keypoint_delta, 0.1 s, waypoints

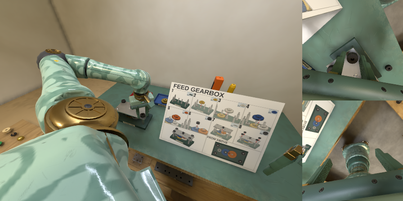R 294 274 41, 0 100 0, 47 0 -88, 110. L -46 425 408, 0 100 1, -95 0 -32, 35. Base. Head 62 39. Camera 523, 0 63 78, 100 0 0

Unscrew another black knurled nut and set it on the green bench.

R500500500 L501500500507500551491501450 B501500500 E498500
